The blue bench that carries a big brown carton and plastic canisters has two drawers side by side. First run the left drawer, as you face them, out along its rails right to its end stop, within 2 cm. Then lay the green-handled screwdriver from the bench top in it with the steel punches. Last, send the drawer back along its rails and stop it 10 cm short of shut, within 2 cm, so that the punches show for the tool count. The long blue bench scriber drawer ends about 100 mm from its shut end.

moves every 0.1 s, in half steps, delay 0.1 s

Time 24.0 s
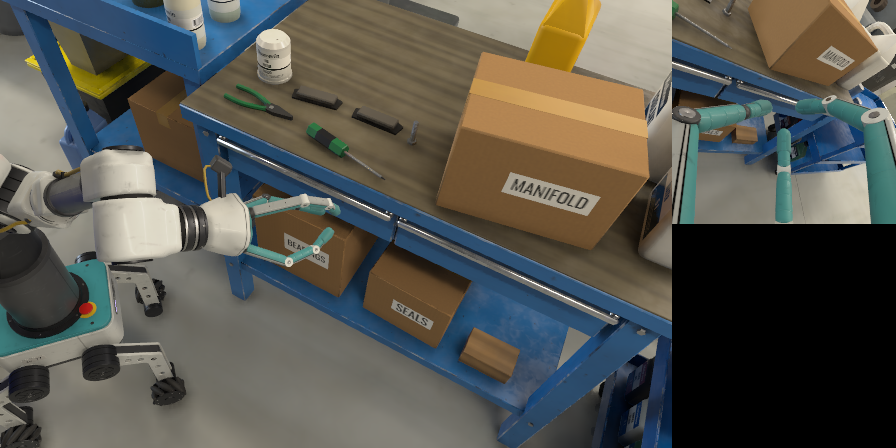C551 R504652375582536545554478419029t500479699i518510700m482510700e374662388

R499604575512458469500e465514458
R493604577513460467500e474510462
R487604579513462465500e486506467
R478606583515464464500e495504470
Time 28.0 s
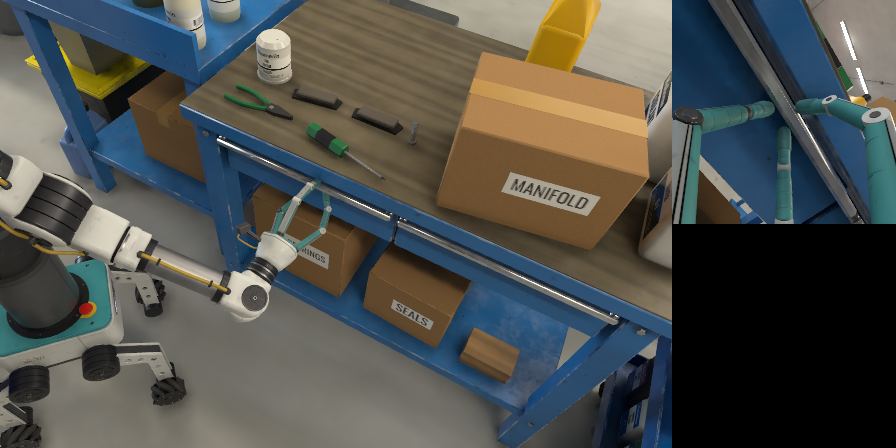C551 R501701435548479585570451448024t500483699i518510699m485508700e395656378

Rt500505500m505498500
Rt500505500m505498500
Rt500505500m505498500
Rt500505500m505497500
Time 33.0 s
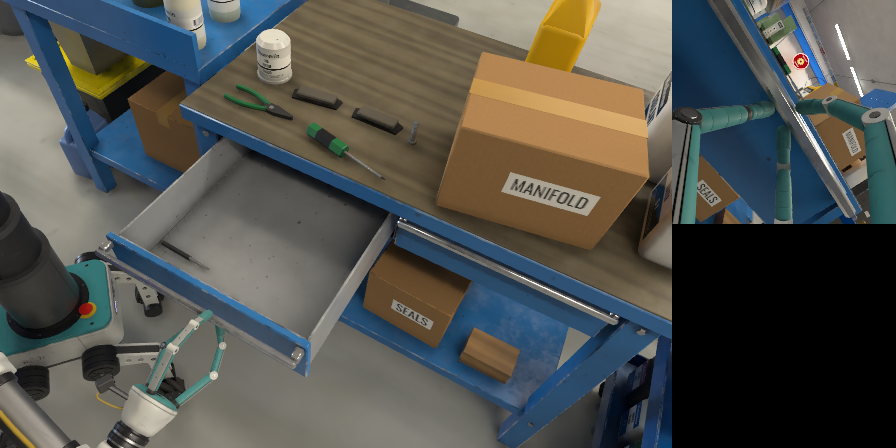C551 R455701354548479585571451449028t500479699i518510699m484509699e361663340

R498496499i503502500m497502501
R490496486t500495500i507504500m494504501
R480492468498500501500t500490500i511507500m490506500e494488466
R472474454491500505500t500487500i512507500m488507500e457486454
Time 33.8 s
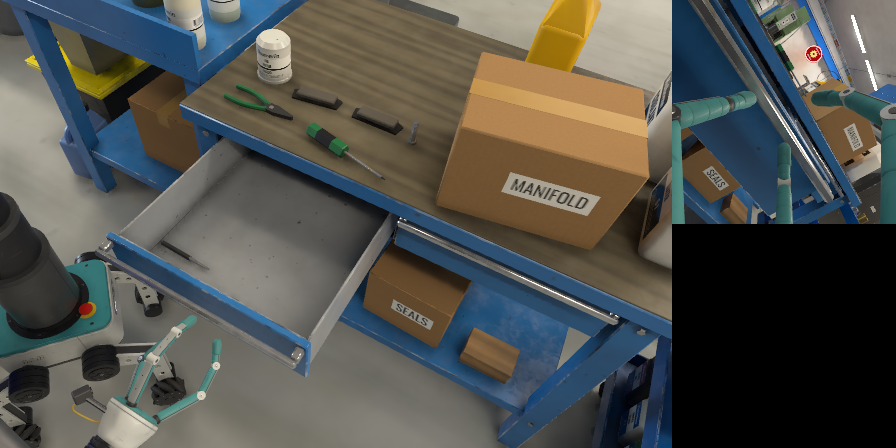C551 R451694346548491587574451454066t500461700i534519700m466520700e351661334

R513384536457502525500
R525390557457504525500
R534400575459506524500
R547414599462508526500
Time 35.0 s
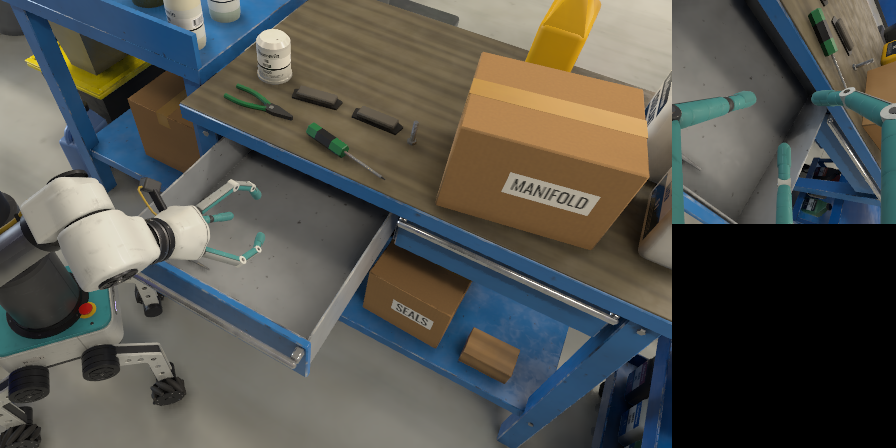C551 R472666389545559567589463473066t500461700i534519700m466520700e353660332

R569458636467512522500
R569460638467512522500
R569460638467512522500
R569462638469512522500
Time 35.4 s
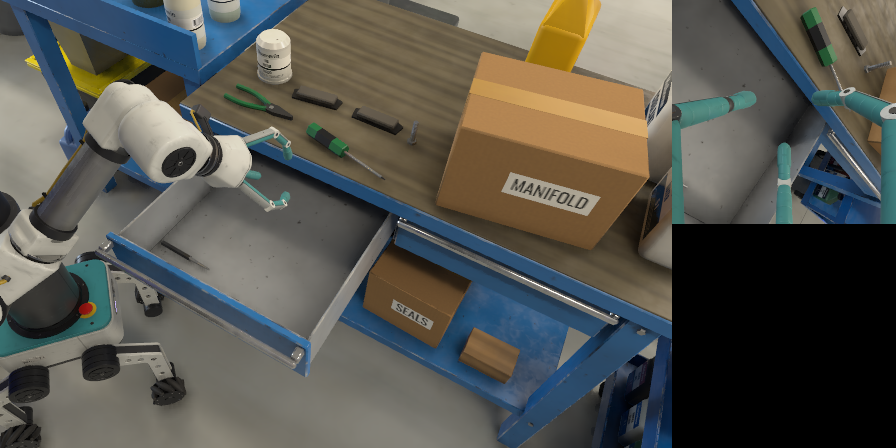C551 R483661409540575552592469474066t500461700i534519700m466520700e380659342

R569466636471512521500
R566484633476510517500
R563502623481506512500
R550516600
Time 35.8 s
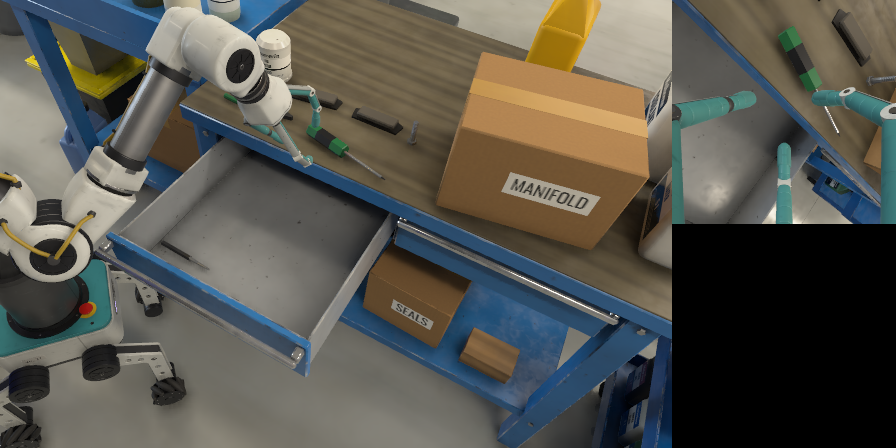C551 R493659429533586538593476473066t500461700i534519700m466520700e404651360

R536520575494502502500
R521516544
R509508522
hold
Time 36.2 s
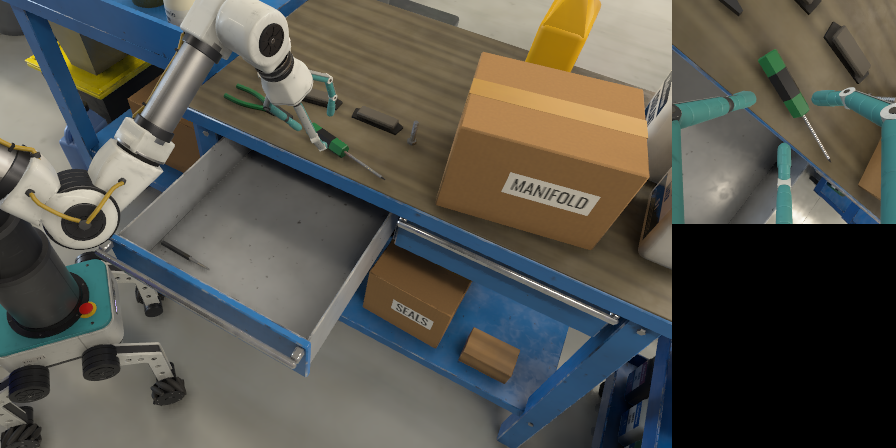C551 R499662440532588534593477473066t500461700i534519700m466520700e412646371

R499498504
hold
hold
R500512508
R504526513500498500500
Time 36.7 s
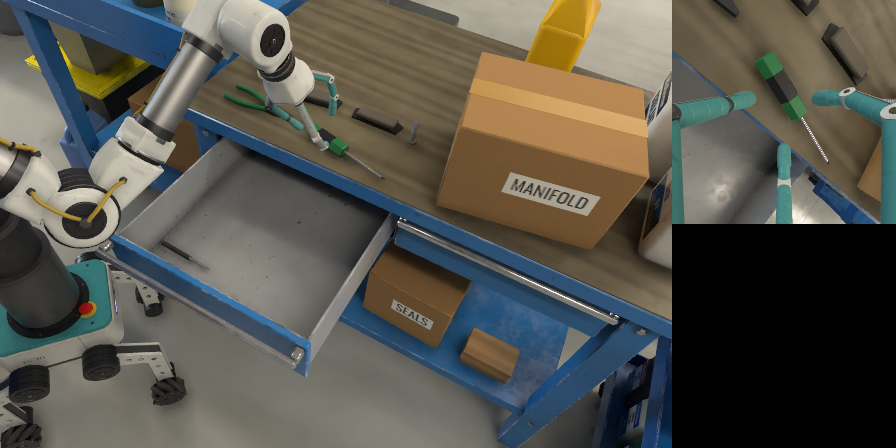C551 R500662441532588534593476472066t500461700i534519700m466520700e412646371

R509548522
R515560529
R514562527
R515552523
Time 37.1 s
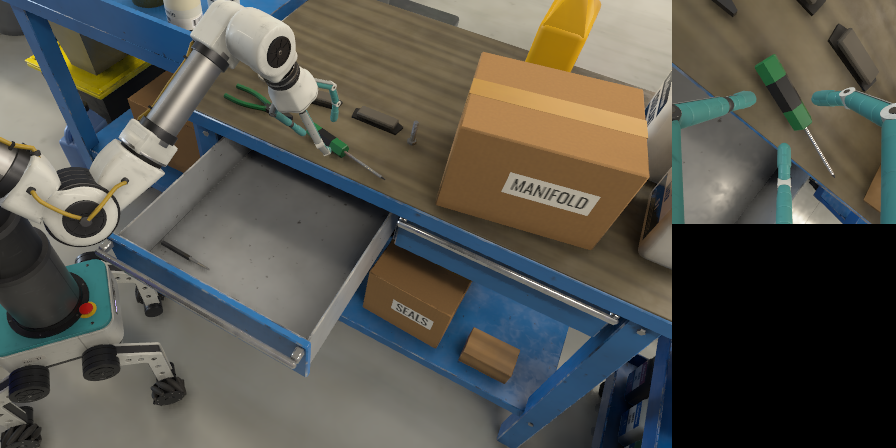C551 R501669444532588535594477473066t500461700i534519700m466520700e411646372

R511542518
R511534516t500503500i497499500m503498500
R506524513t500509500i493496500m507495500
R505514509t500502500i498499500m502499500
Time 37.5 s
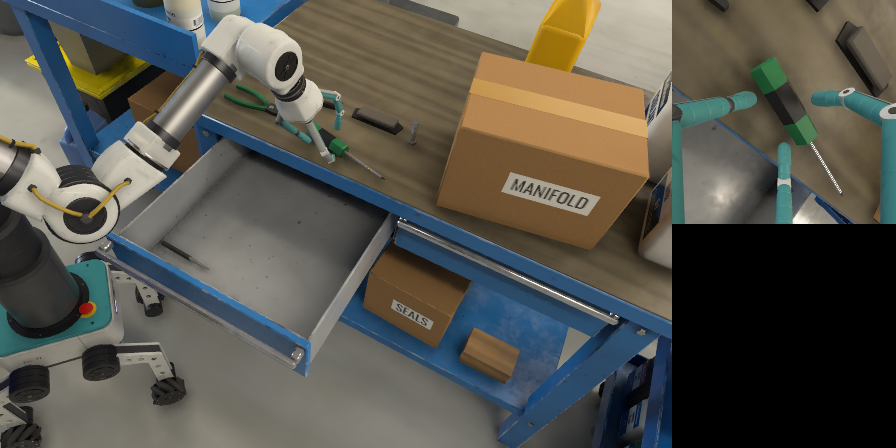C551 R504677447532588535594477473062t500463700i532519700m468519700e410647374

R502506506t500507498i491495498m509495498
R501506504t500515496i481489495m518489495
Rt500522494i473484491m527484491
Rt500517496i478487493m522488493
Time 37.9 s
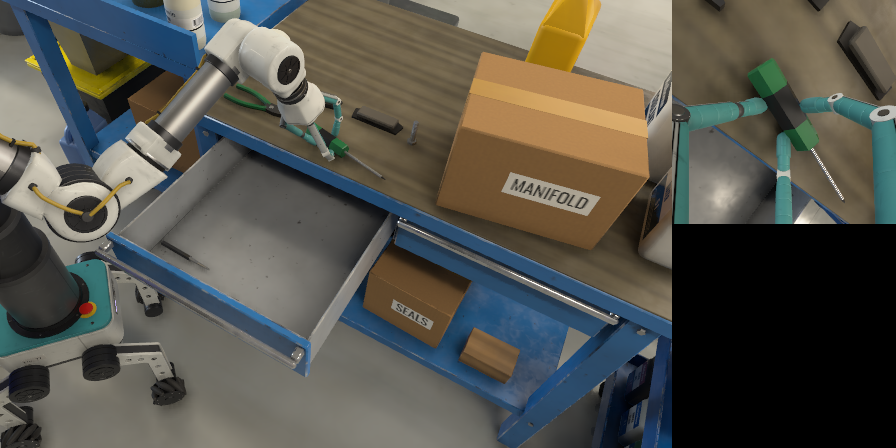C551 R504678448532588535593477473033t500476697i521512698m481509697e410647375

Rt500508500i485491497m509499499
Rt500504500i483489495m505505501
Ri481487494m505506501
R499496502t500507498i478485492m510504498
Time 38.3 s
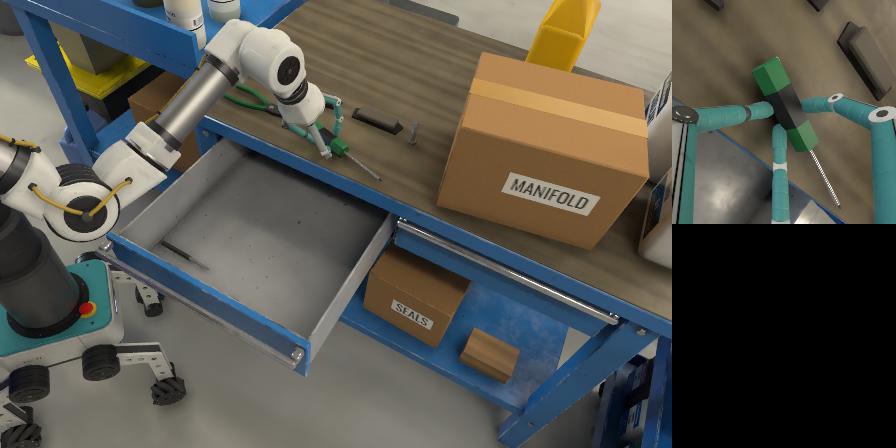C551 R504678448532588535593476473026t500482697i522513698m486503696e410647375

R499480502t500509497i476483491m514503496
R496460499t500511496i473481489m516502495
R490432488500498500500t500504499i481485493m509507499
R478418469500494500500i484487494m509508499
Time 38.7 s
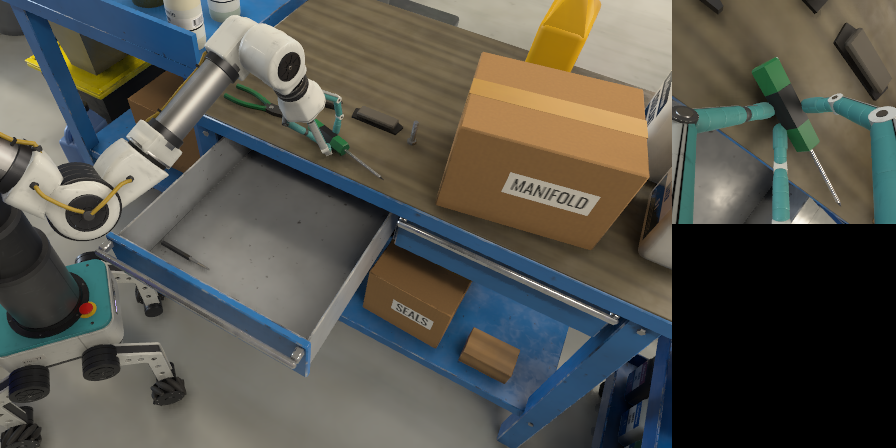C551 R504676448532588535593477473025t500483696i522513699m487503696e411646375

R461430436500488500500t500505499i480485492m510507498
R443458404502482499500t500507498i475483490m513505497
R430484381502478499500t500510497i475486492m513495495
R423498370501476498500t500511497i474486491m514494495
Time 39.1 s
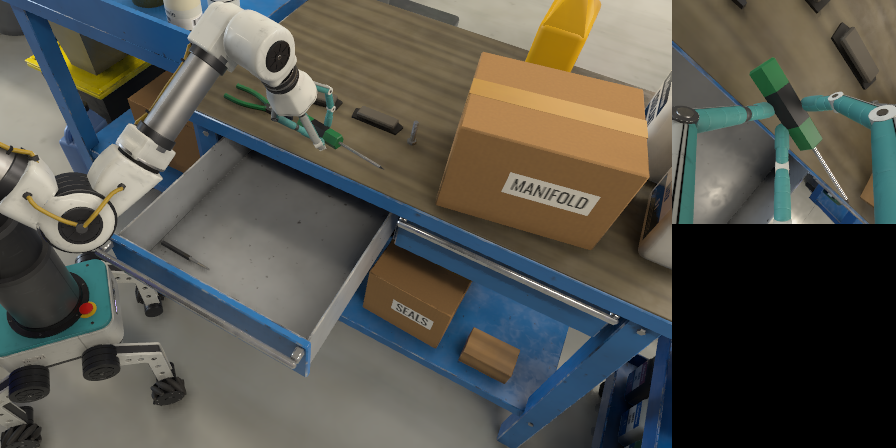C551 R499666438530588537595476479025t500483697i523513699m488504696e411647370

R423504370501476498500
R426506376502476499500i476483491m515500495
R436506396500480500500t500509497i477481491m514503496
R452504420500484500500i478480491m514505496
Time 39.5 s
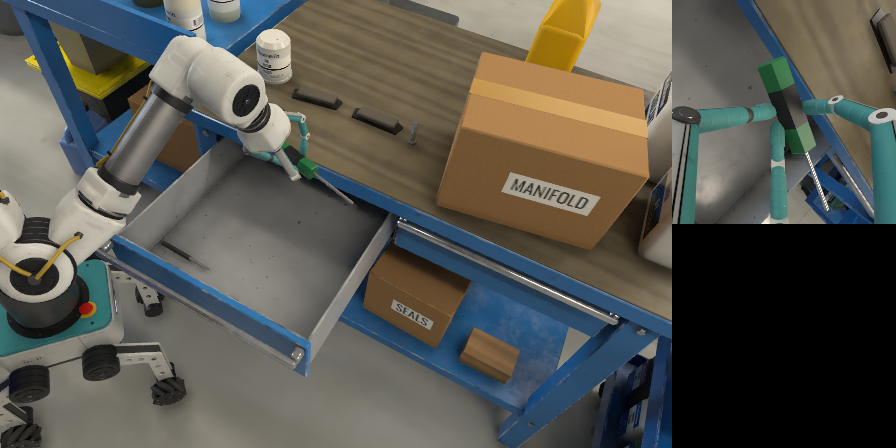C551 R488667418526587542596475490022t500485696i521515699m489498695e401652352

R468500453
Ri477480490m514505496
Rm514505497
Ri477481490m514506497
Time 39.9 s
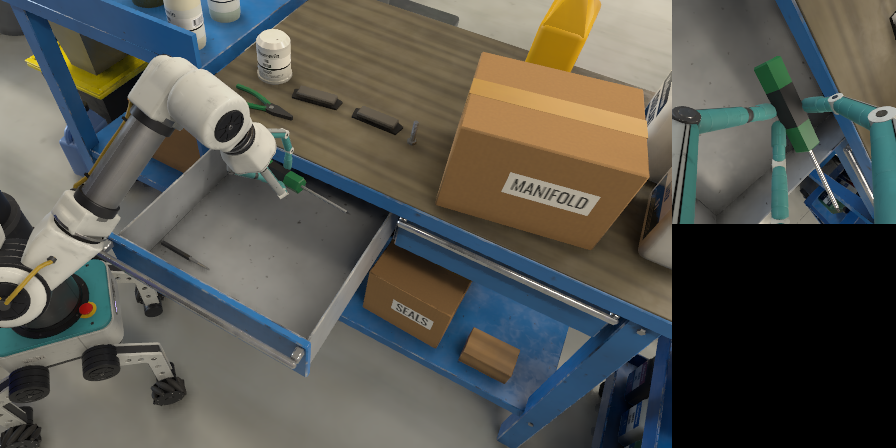C551 R483668410524587543597475496022t500485696i523513699m490499695e396653343

hold
hold
R496514499
R495534497i472486490m511498495
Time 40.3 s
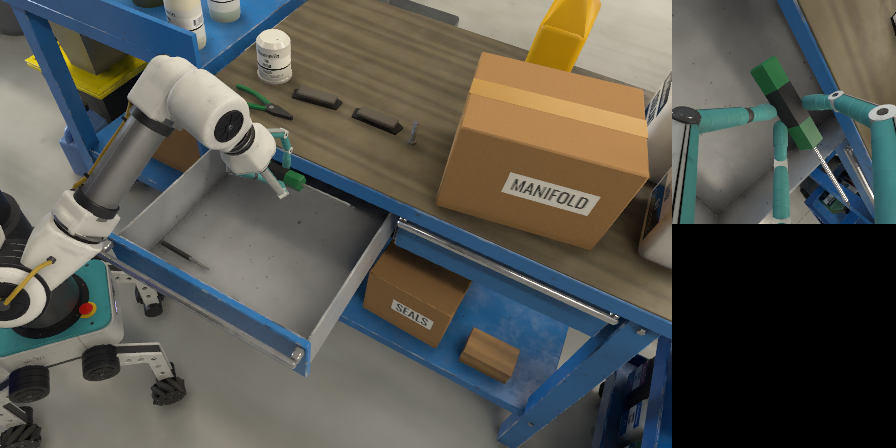C551 R483668410524587543597475496022t500485696i525512699m491501695e396653343

R491568492
R490594488
R489618484i477482491m513501496
R489630482i479480491m513503497
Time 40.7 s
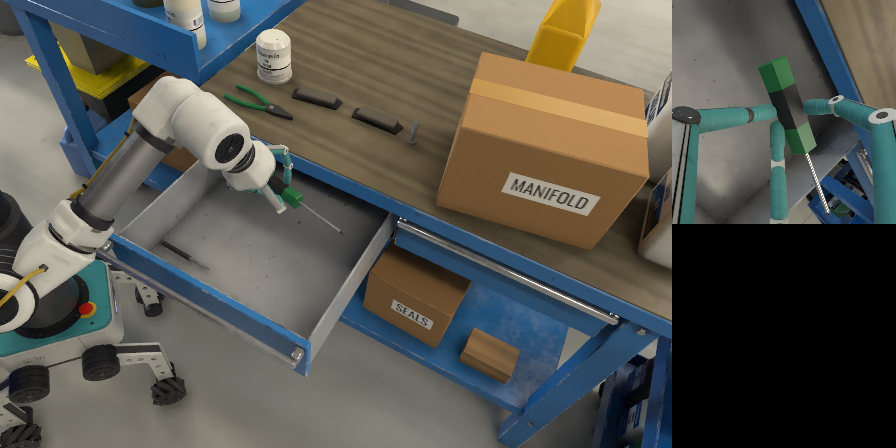C551 R482678409524587543597476496022t500485696i521515699m489498694e392654342

R487638483m514504497
R487640483i479480491
R487638483m513505497
R487630483
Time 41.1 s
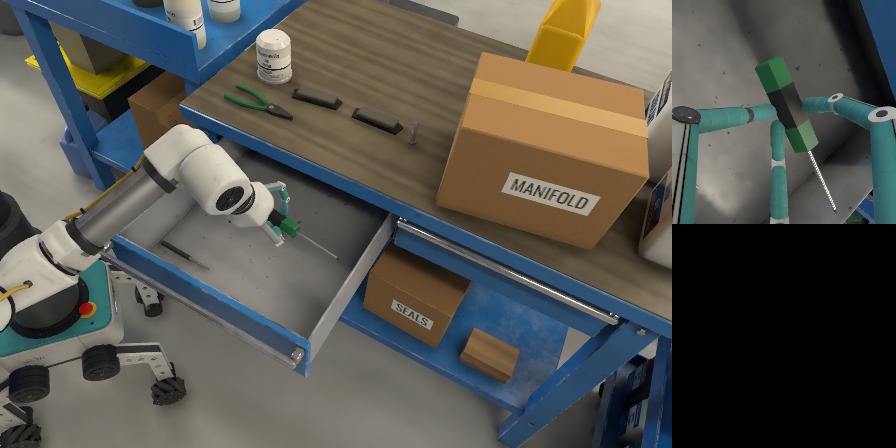C551 R481700406524587543597476496021t500485696i523513699m490498694e383657340

R488612487
R491590490
R494564495
R496546499t500506498i482485493m508501498
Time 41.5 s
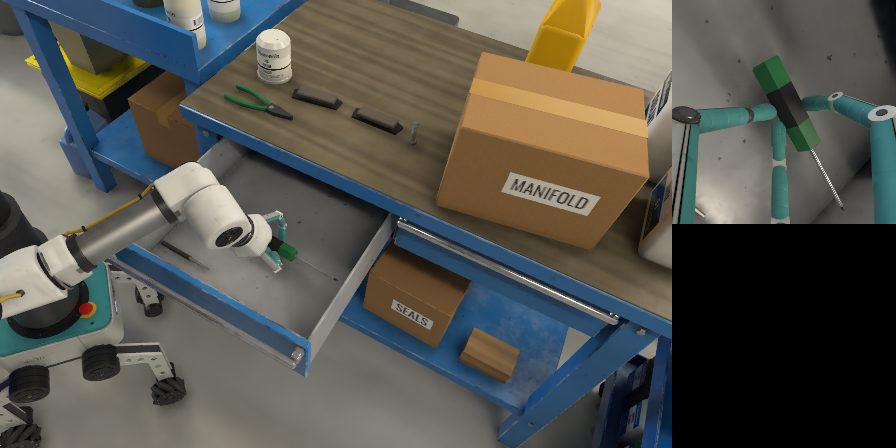C551 R479717404524587543597476496021t500485696i524513699m491499694e377659340

Rt500502499i494495498m503501499
Rt500499500i501500500m500501500
Rt500499500i501501500m499501500
Rt500498500i501501500m498501500
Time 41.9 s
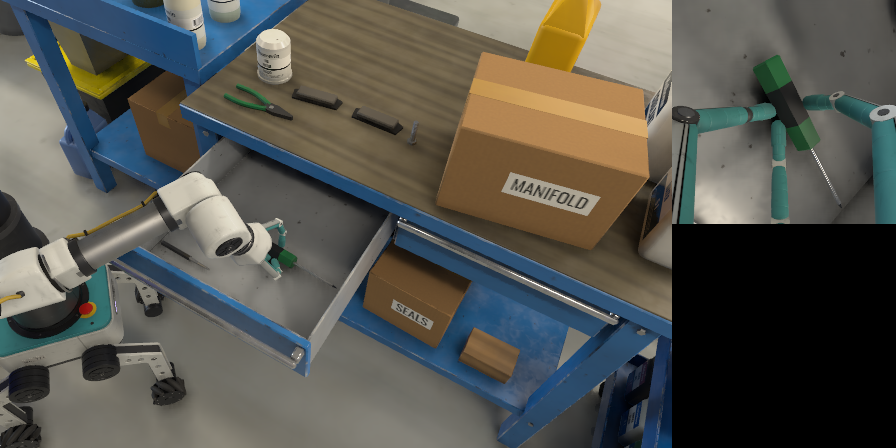C551 R479722404524587543597475496024t500484696i526514700m490499694e376660340

Rt500498500i501501500m498502500
Rt500496500i502501500m497502500
hold
Rt500499500i500500499
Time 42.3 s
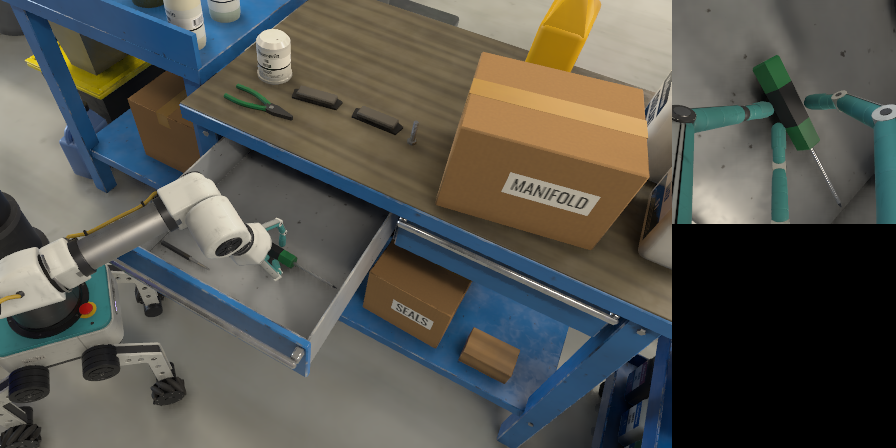C551 R479722404524587543597475496030t500480696i527515700m487501694e376660340

Rt500499501i498499500m498502501
Rt500494502i499500500m490509503
R498496501t500489502i502502500m487512504
R498494501t500490502m489511503
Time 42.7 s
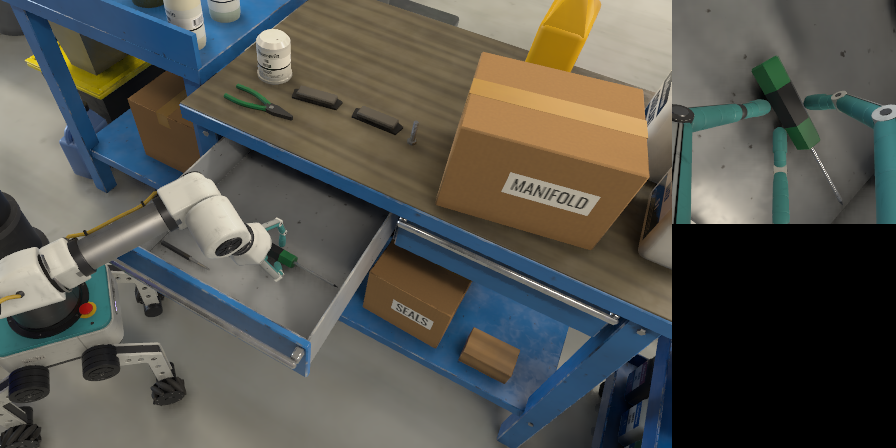C551 R479722404524587543597475496038t500475698i527515699m480507697e376660340

R498494501t500492502i502501500
Rt500494501m495504501
Rt500495501m498502501
Rt500495501
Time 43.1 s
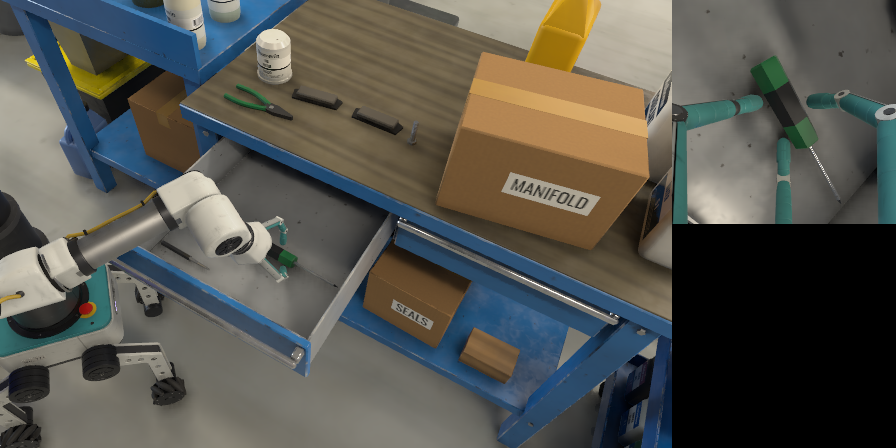C551 R479721404524587543597475496053t500467699i529517699m471516699e376660340

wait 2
R494484493
R490466486
R486434479
R483404478502500499500t500502500
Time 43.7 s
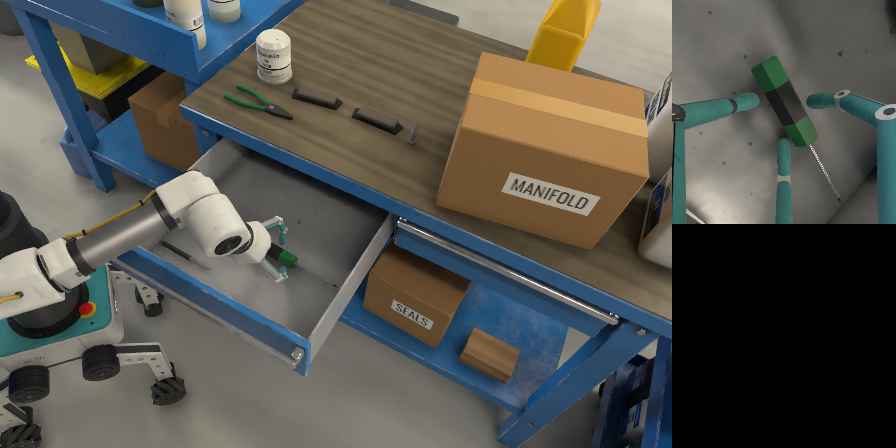C551 R479720403524587543597475496056t500464700i529517699m471517699e376660339

R485378477503500497500
R486362479505500496500t500502499
R484358473505498496500
R476362461508498498500t500501500
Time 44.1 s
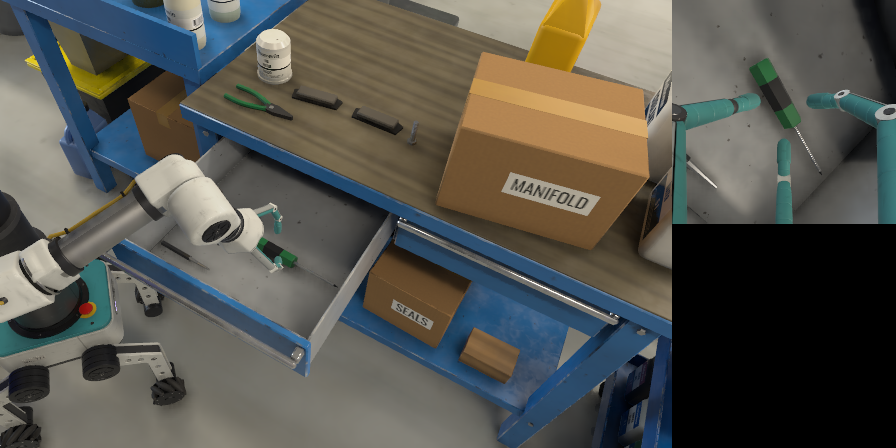C551 R477704400525586544597474495055t500466700i529516699m471517699e375658334

R465384435509498495500
R451412410511500495500
R440446386513500494500e415482429
R435472375513500494500e394482435
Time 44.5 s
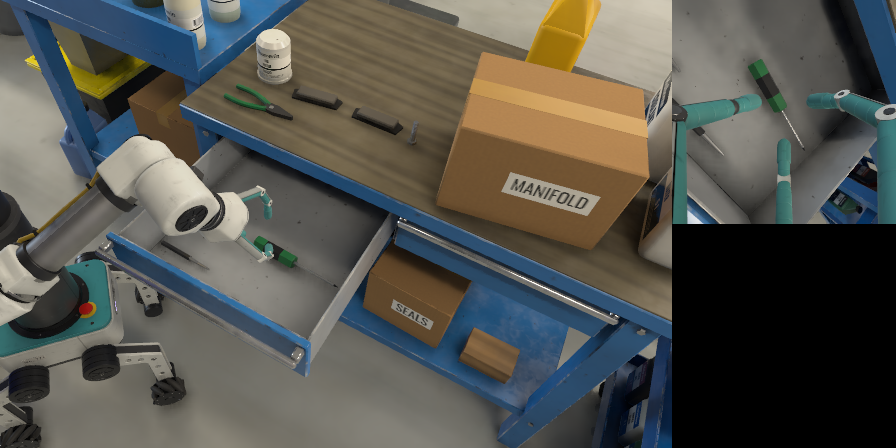C551 R473685391527584548596472494054t500467700i529516699m471517699e372655325

R432488368512500492500e385480442
R430496366512498492500e384476451
R429500364512500492500
R432504366512500492500
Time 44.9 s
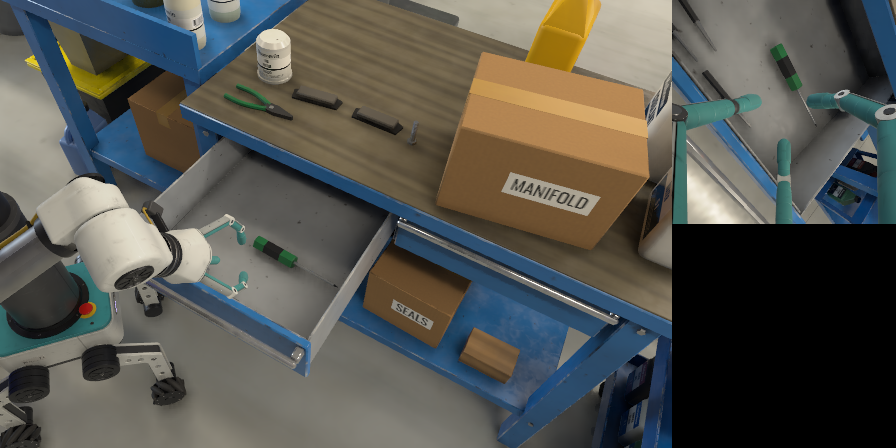C551 R463682372530579554595469492054t500467700i529516699m471517699e355652316

R437520377512500492500
R443536391511500495500
R459548424507500496500
R475552455
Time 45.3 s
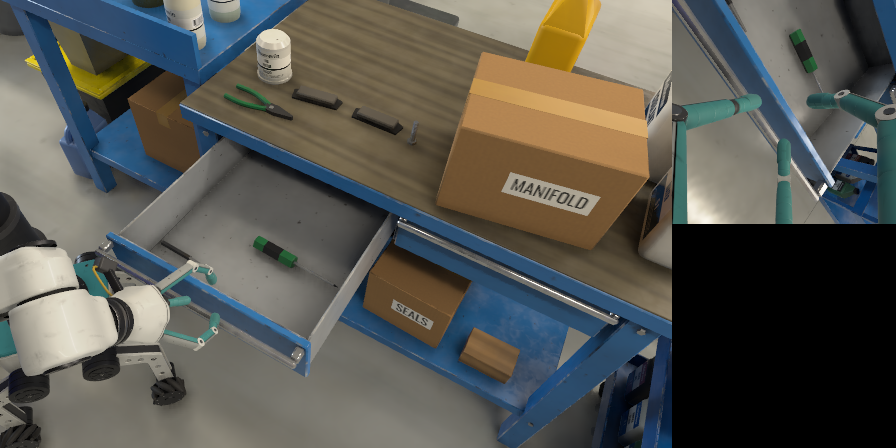C551 R454684353533574559594466490054t500467700i529516699m471517699e340649312

R489538482
hold
R498508501
hold
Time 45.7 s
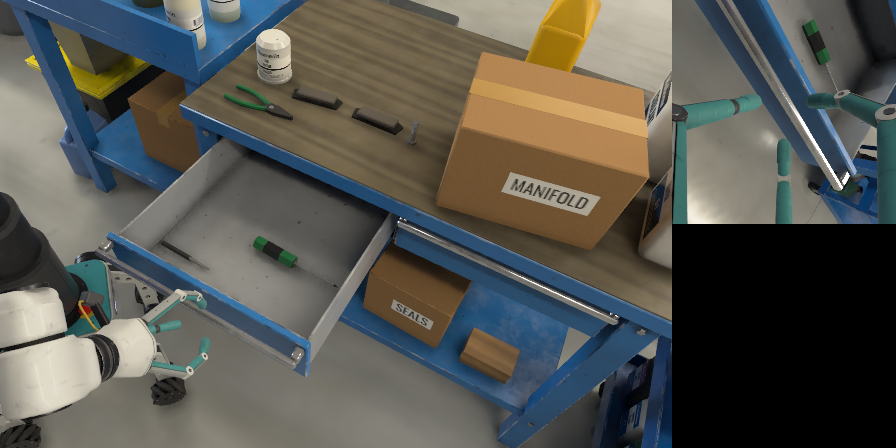C551 R451690347534572560593465489054t500467700i529516699m471517699e335648313

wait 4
R501498502
hold
hold
R505504511
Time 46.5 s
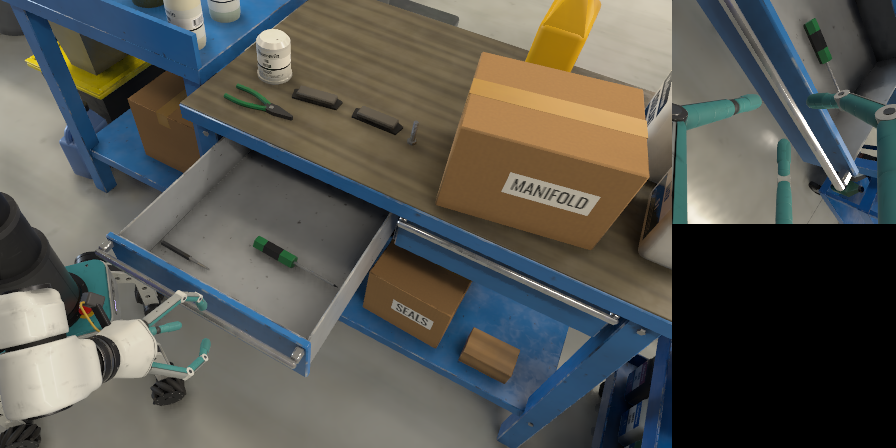C551 R451691347534573560593466489054t500467700i529516699m471517699e335648313

R510510520
R515516531
R520518540
R521514544
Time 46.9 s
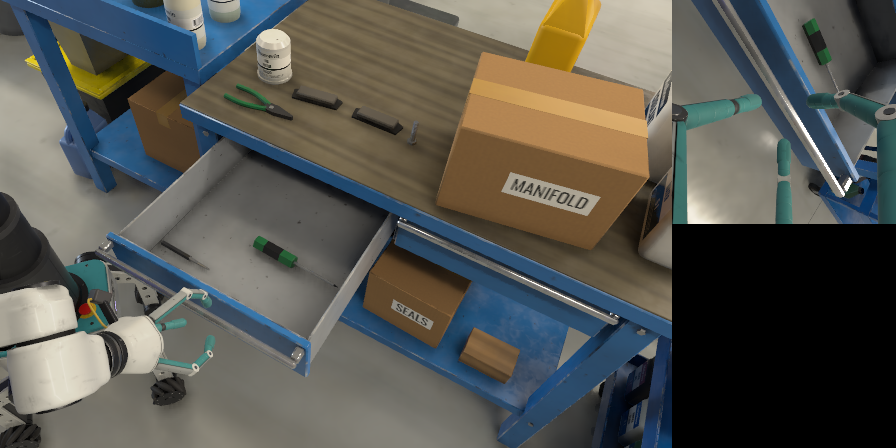C551 R453693350534573560593466489054t500467700i529516699m471517699e337649314

R524508545
R527502549
R529500556502500499500e533520522
R538498572503500497500e540524530
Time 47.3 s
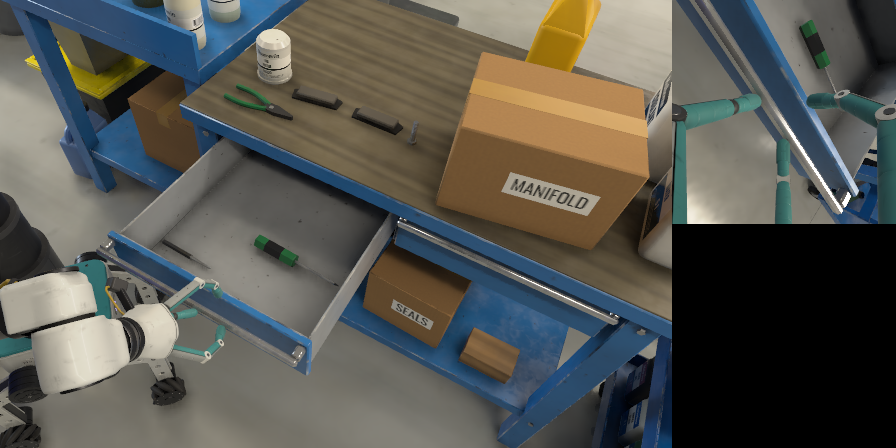C551 R457694356533573560593466489055t500466700i529516699m470516699e340651316

R547498589e549528538
R555498603503500497500m501501500
R562498613505500496500
R566498618
